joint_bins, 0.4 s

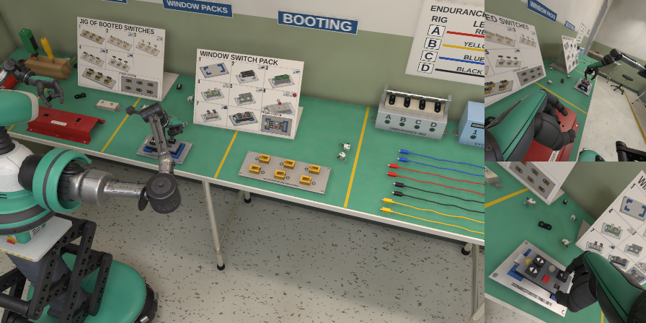R joints 69 85 -50 123 73 -74 39, 481 -327 72, -16 -1 -99, 99 -1 -16, 16, tips 15 25 124, 15 69 125, 6 43 72, -10 41 64, -22 40 58. L joints 60 54 -33 94 123 -82 3, 483 156 144, -58 -58 -57, -70 71 -1, 17, tips 15 -24 124, 15 -69 125, 6 -43 74, -10 -40 66, -21 -39 60. Torso joints 154. Base. Camera -571 -1066 1338, 61 26 -75, 33 -94 -6

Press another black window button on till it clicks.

126 129 127 127 128 131 128 45 128 128 128 128 128 128 128 128 129 128 128 128 129 128 129 129 127 128 128 128 128 128 45 128 128 128 128 128 128 128 128 128 128 128 128 128 128 128 128 128 128 128
